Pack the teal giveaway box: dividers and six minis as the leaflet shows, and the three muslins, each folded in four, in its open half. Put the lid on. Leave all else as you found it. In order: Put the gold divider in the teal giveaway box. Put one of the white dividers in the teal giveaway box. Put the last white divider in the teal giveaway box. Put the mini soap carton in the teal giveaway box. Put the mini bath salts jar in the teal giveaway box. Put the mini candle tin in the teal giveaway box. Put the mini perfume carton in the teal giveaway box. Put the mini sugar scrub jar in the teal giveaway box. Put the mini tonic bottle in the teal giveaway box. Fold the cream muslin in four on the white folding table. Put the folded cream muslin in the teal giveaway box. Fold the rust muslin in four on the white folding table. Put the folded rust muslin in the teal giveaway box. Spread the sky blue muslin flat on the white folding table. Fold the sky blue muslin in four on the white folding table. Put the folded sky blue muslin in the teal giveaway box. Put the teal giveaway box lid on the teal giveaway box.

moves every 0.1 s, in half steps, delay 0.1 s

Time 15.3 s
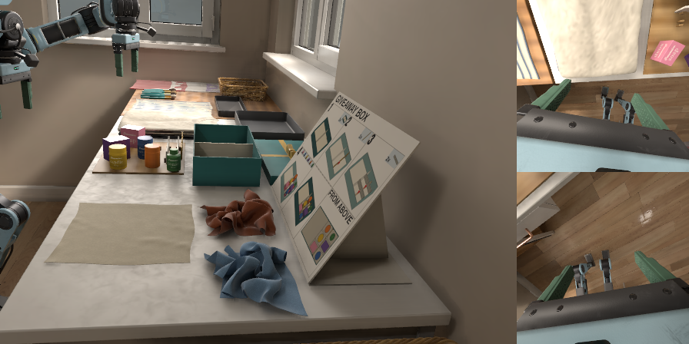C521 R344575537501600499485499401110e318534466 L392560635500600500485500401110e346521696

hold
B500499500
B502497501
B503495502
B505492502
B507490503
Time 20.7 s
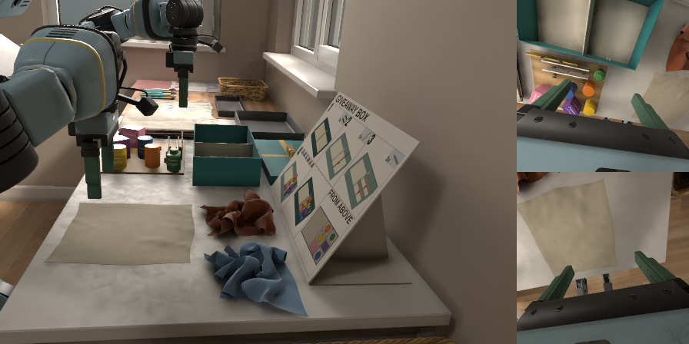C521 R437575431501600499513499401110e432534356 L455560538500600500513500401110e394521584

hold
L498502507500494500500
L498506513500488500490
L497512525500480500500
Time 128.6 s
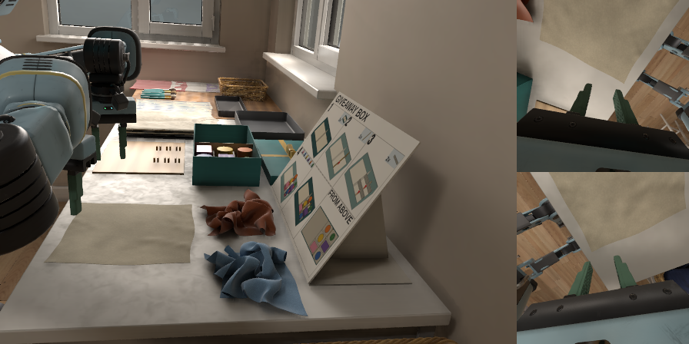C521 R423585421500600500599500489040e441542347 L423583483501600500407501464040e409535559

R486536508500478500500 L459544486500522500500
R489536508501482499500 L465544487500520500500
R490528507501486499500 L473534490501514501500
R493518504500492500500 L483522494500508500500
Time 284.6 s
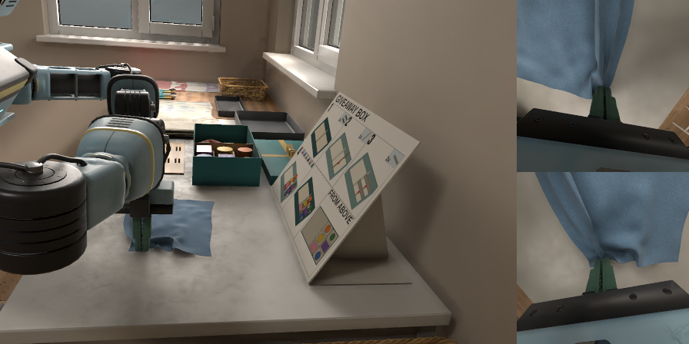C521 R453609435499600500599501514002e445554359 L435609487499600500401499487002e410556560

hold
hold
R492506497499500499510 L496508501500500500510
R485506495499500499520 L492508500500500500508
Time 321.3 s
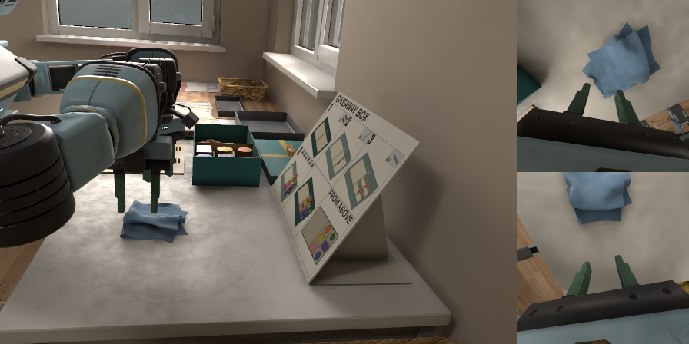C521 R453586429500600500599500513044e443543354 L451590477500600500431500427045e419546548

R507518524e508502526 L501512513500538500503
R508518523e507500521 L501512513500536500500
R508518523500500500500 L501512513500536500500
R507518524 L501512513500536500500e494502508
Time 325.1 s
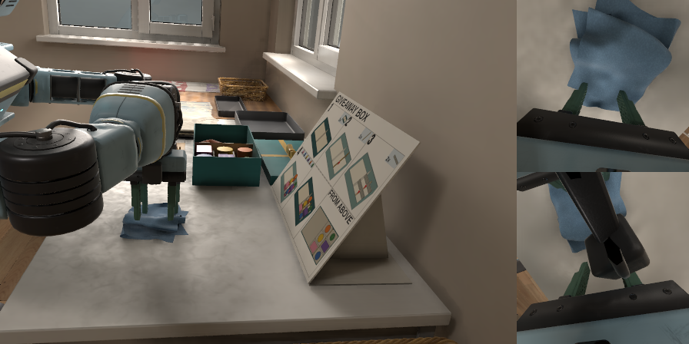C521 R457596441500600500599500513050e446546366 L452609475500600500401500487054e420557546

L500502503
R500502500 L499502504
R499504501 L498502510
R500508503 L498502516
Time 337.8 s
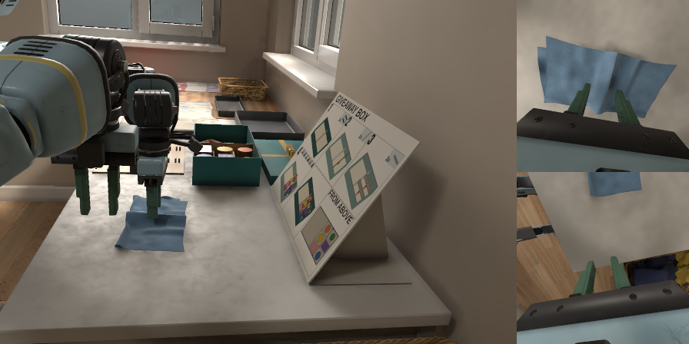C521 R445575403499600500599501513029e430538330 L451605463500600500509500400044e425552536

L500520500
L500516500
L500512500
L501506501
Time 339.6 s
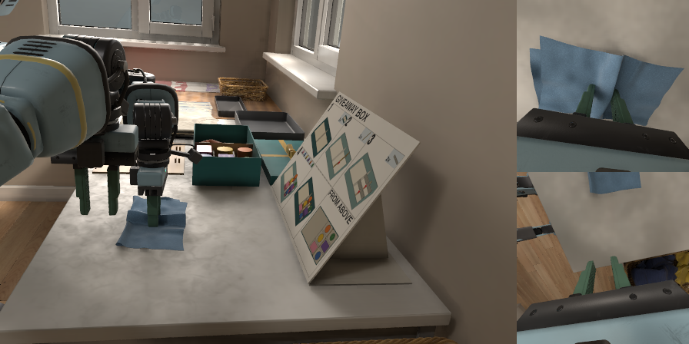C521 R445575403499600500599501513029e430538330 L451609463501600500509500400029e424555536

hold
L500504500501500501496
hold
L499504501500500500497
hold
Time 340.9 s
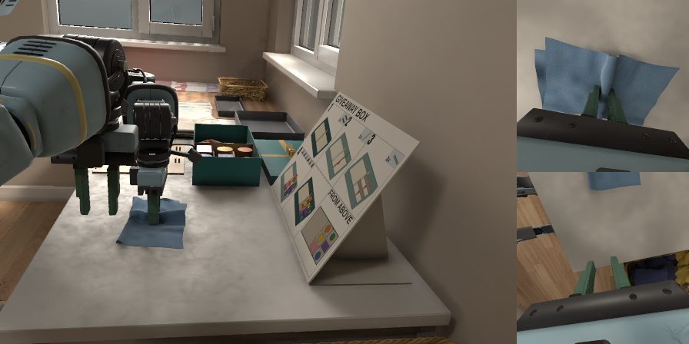C521 R445575403499600500599501513029e430538330 L451609463501600500509500400014e424555536

L500504500501500501496
hold
L500504500500500500497
hold
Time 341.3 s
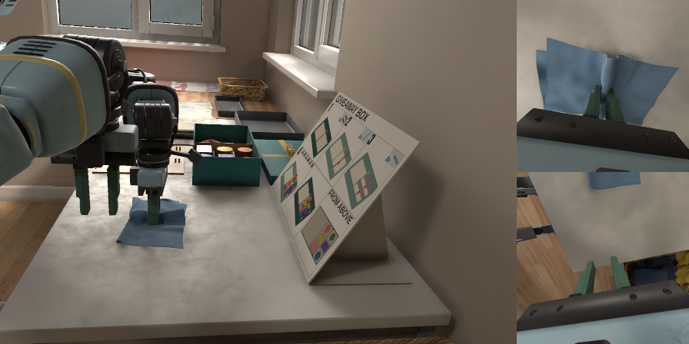C521 R445575403499600500599501513029e430538330 L451609463500600500509500400011e425555536

hold
hold
L499504501500500500497
hold
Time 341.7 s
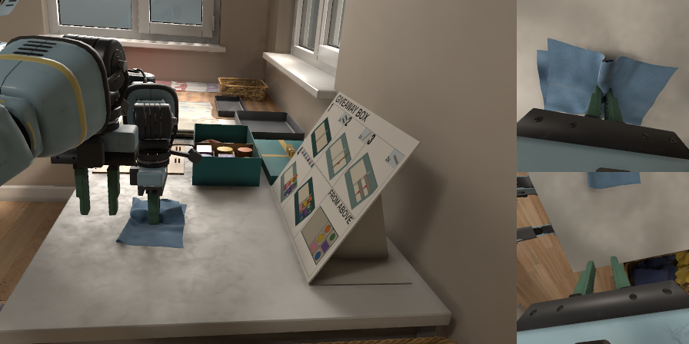C521 R445575403499600500599501513029e430538330 L451609463501600500509500400007e425555536

hold
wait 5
L500500503
L500494503
L500480500501502501500
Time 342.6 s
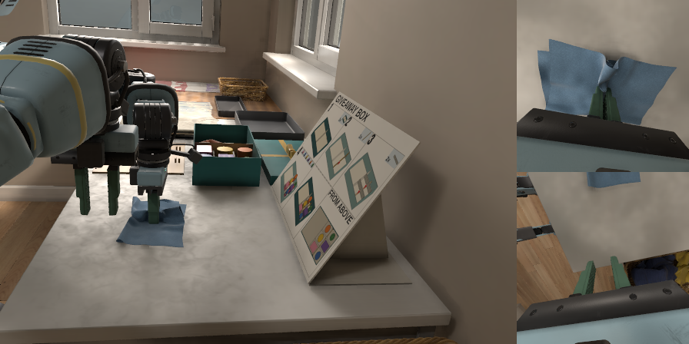C521 R445575403499600500599501513029e430538330 L451609463501600500509500400003e424555536

L500468500
L500462500
L500460500e501474499
L500454500499498501500e501470499
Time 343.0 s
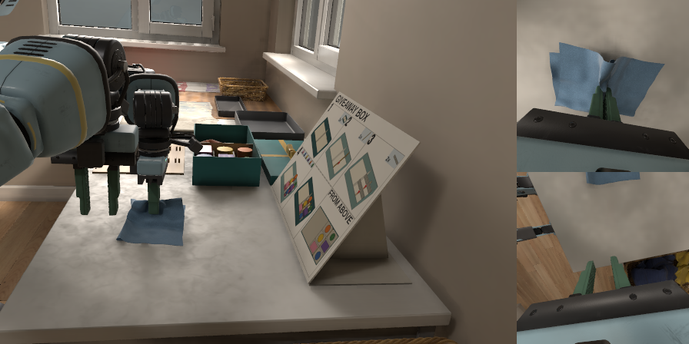C521 R445575403499600500599501513029e430538330 L451603463500600500508500400003e425552536

L500452503499496501500
L500448503500494500500
L500446503500494500500
L500444503500494500500
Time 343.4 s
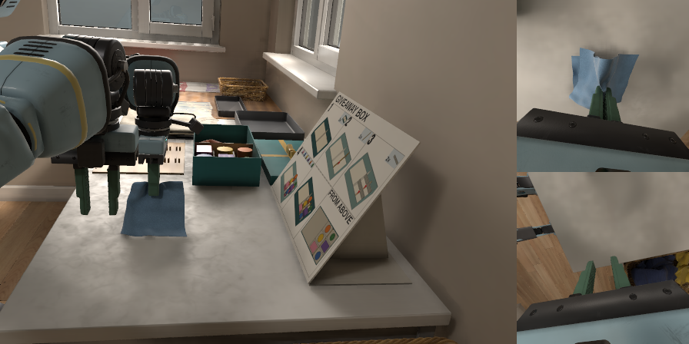C521 R445575403499600500599501513029e430538330 L451592464500600500511500401003e425546536

L500446506501492501500
L497448511501488501500
L494454520500484500500
L489458532500474500500e484474529
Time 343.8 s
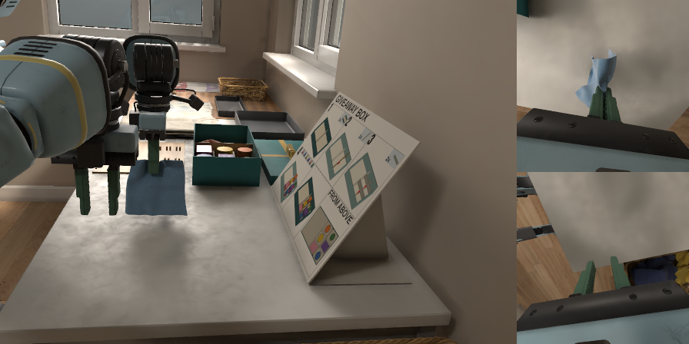C521 R445575403499600500599501513029e430538330 L451580465499600500518500402003e424540536

L486462541500466500500e479474536
Re501498499 L484464546500464500500e475470541
L483466549500464500500e467458546
L483466549500462500500e465462545
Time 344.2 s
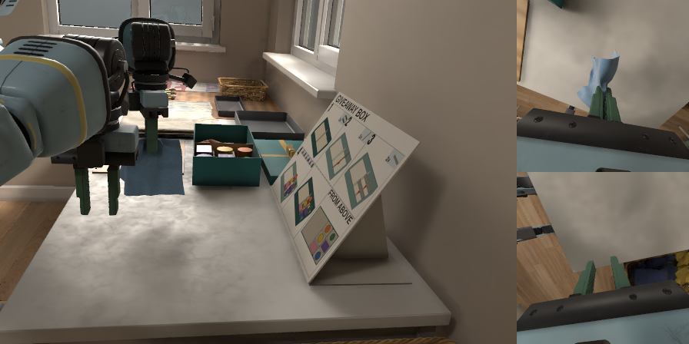C521 R445575403499600500599501513029e430538330 L448572474500600500541500409003e420535544

R500500500 L482466551500462500500e467476543
L482472553501462501500e468486542
L481474555501464501500e464484543
L479480556500464500500
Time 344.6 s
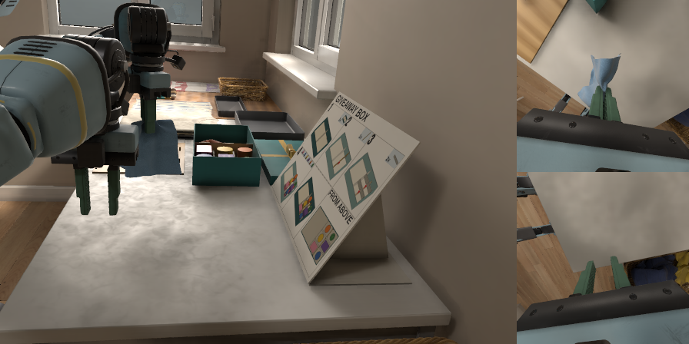C521 R445575403499600500599501513029e430538330 L444566485500600500565500424003e412529553

L476486559500462500500
L475490560499462501500
L475490563500462500500
L475490563501464501500
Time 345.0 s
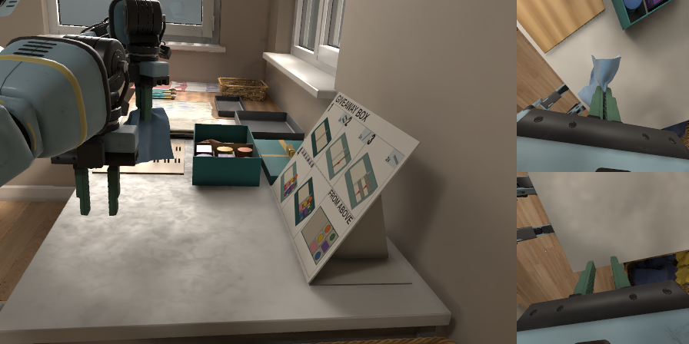C521 R445575403499600500599501513029e430538330 L439563497500600499582500442003e403528563

L473492562501464501500
L476492562500462500500
L476492562500462500500
L475494563500464500500
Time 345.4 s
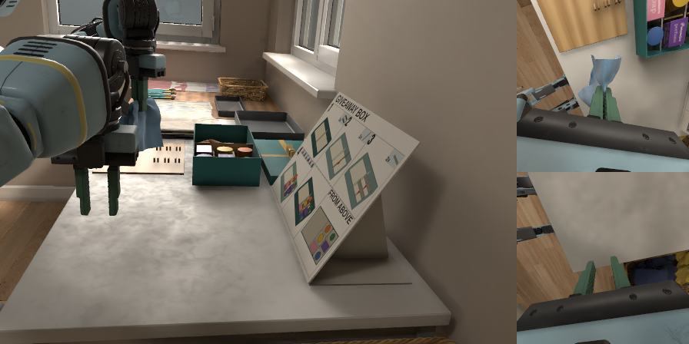C521 R445575403499600500599501513029e430538330 L433561512500600499595500470003e392529572

L475496563501468501500e441508537
L476498565501470501500
L476498565500470500500
L478502563500470500500
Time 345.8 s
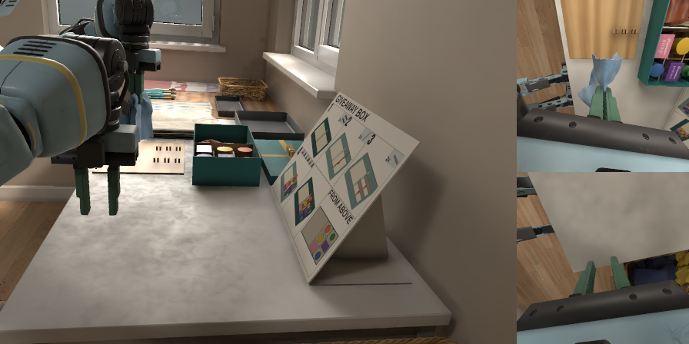C521 R445575403499600500599501513029e430538330 L428560525500600500600500494003e380531579

L479500559500474500500
L485500545501480501500
L491500528501488501500
L496500513500494500500
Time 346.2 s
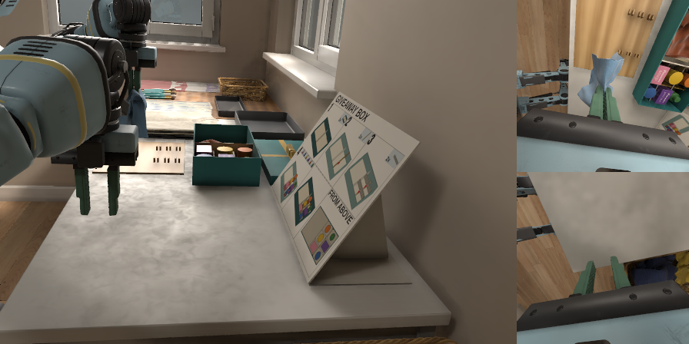C521 R445575403499600500599501513029e430538330 L424560536500600499599500511003e370535584

L499500504
hold
hold
hold
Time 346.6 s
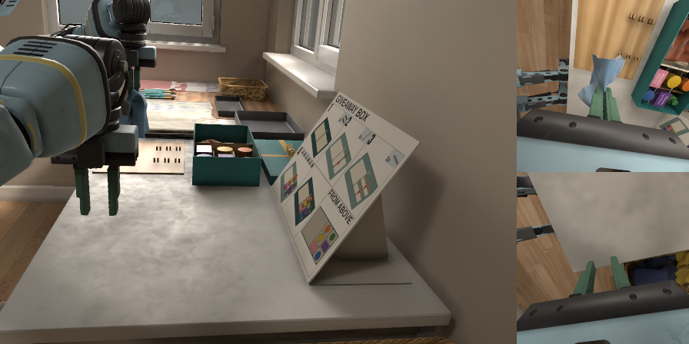C521 R445575403499600500599501513029e430538330 L423560537500600499599500513003e369535584

hold
hold
hold
hold
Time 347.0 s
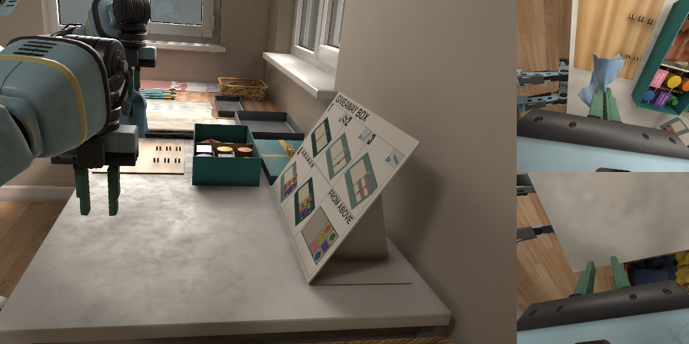C521 R445575403499600500599501513029e430538330 L423560537500600499599500513003e369535584

B501501500
B505504500
B511510500
B519518500
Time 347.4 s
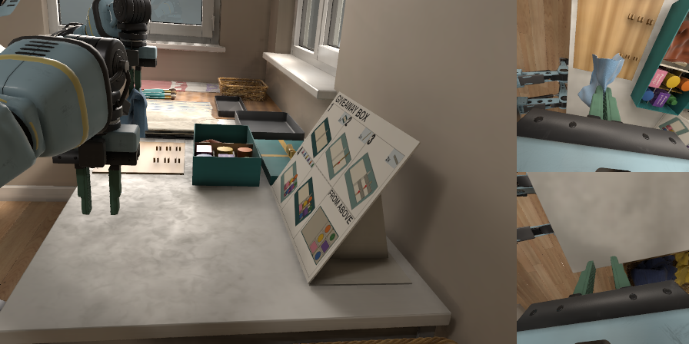C521 R446575404500600500599500513029e431538331 L424560538500600499599500513003e369535585

B526524500
B532529500
B536532500
B538534500
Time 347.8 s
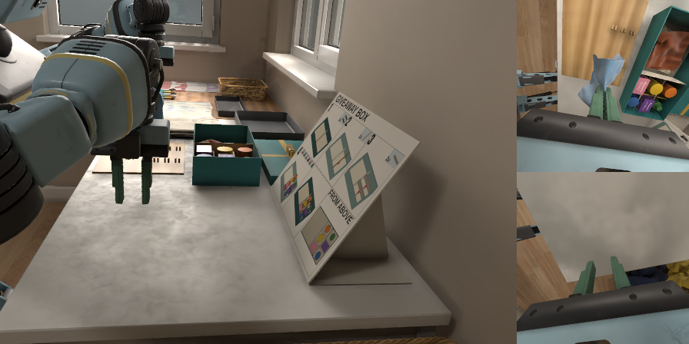C521 R456575417499600500599500513029e439538341 L434560551500600499599500513003e378535596

B538534500
B537533500
B534530500
B529526500
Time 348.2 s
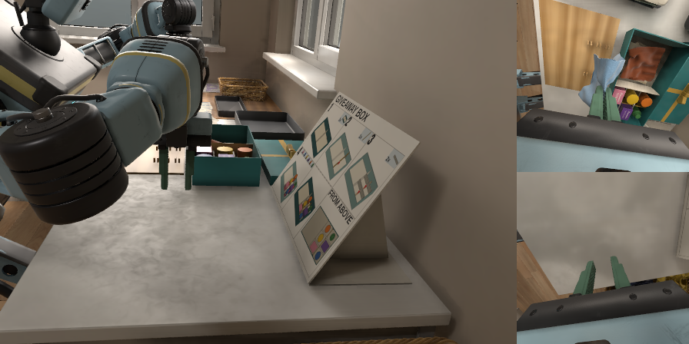C521 R470575433499600500599501513029e454538358 L449560567500600499599500513003e392535612

B522520500
B515514500
B508507500
hold
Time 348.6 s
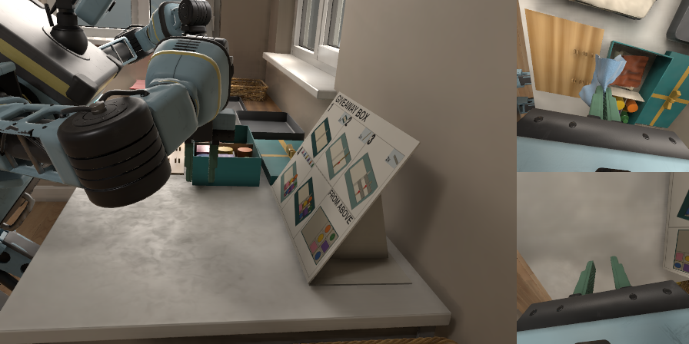C521 R478575443499600500599501513029e463538369 L456560577500600499599500513003e401535623

hold
hold
R500500500
hold
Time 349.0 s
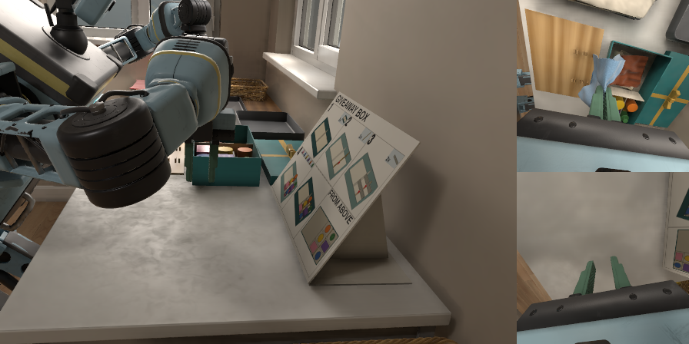C521 R478575442499600500599501513029e463538369 L456560576500600499599500513003e402535623

hold
hold
hold
hold
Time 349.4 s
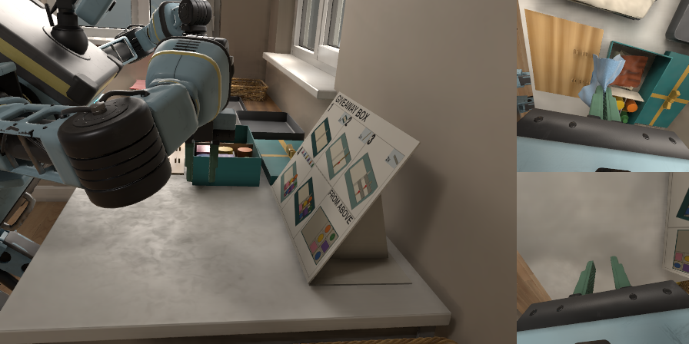C521 R478575442499600500599501513029e463538369 L456560576500600499599500513003e402535623

L497504500
L492512500500500503500
L486522500500500506500
L482528501500498508500
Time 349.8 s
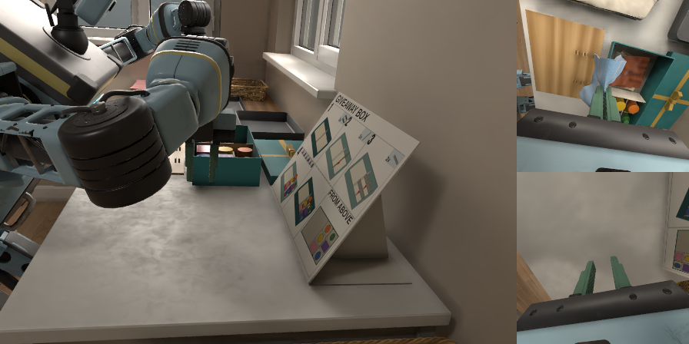C521 R478575442499600500599501513029e463538369 L455562576499600499599501513003e401536624

L482534501498498510500
L484536501498500510500
L493536501500500511500
L500536503498500513500
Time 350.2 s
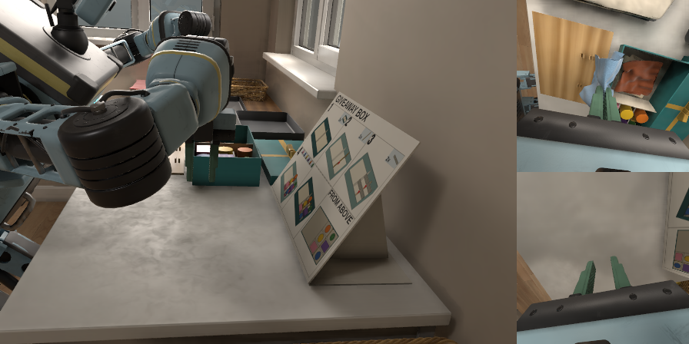C521 R478575442499600500599501513029e463538369 L452569576492600499599508513003e400538625

L508536503498500513500
L516532502498500513500
L524526502498500510500
L528520503500500508500
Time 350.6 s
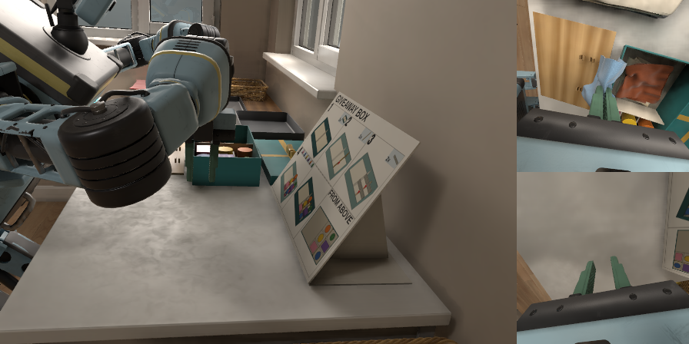C521 R478575442499600500599501513029e463538369 L454576577482598497598518513003e403540624

L532516505500500506500
L535514505498500507500
L538514505498500507500
L537516504500500508500e534496487
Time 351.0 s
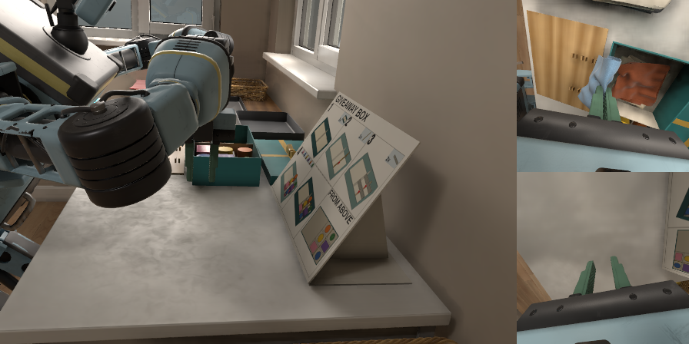C521 R478575442499600500599501513029e463538369 L461580578477597496596524513003e409541622

L535518505e530498488
L535518505500500506500e527502488
L535518505500500506500e529502486
L535518505500500506500
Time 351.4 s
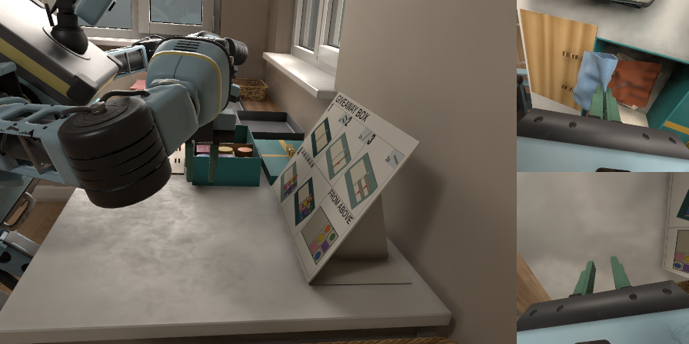C521 R478575442499600500599501513029e463538369 L469584579472596496595529513003e416541619

L534520504
L531522503500500506500
L530522505
L530522505500500503500
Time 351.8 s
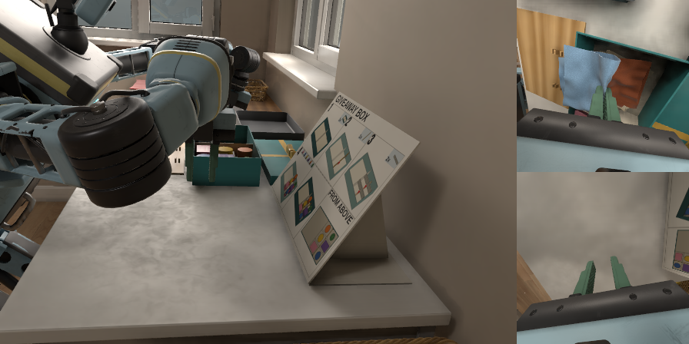C521 R478575442499600500599501513029e463538369 L476588580468595496594533513003e423542616

L530522505500500503500
L528524503
L527524502500500503500
L525524503
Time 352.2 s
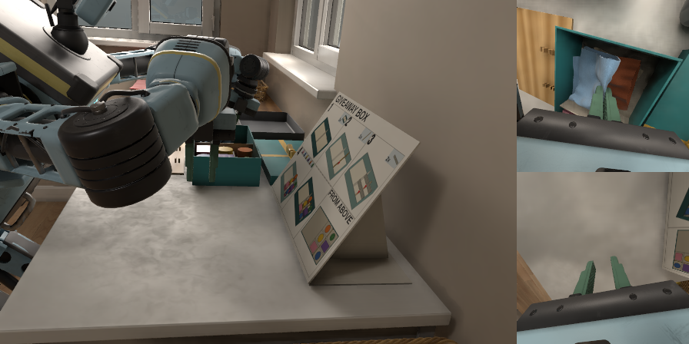C521 R478575442499600500599501513029e463538369 L482593581466594495593534513003e428544612

L523522503
L520522503500500500500
L518522502
L516520502
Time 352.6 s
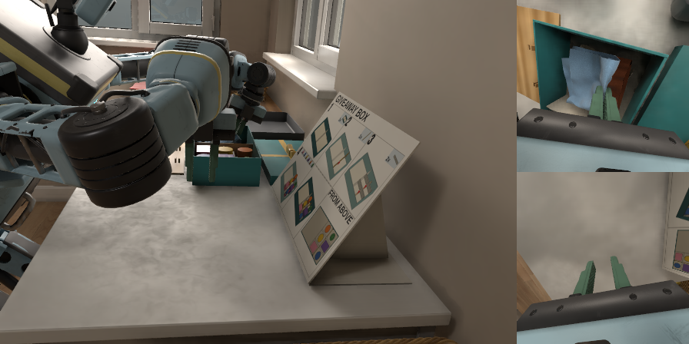C521 R478575442499600500599501513029e463538369 L487598582465593495593536512003e432546610

L513514502
L508508503
hold
hold
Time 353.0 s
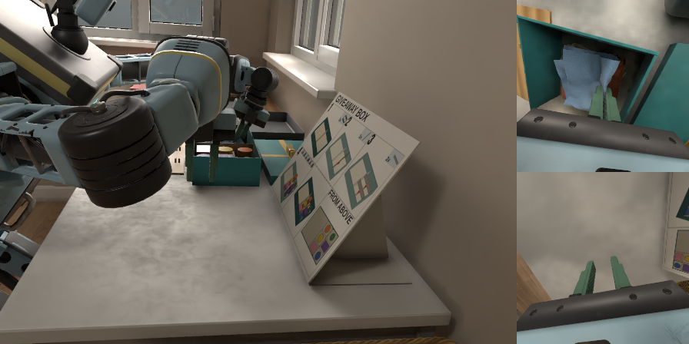C521 R478575442499600500599501513029e463538369 L489600582465593495593536512003e434547608

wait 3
L499500499500500500513
L496500499
L497498500
L500496500
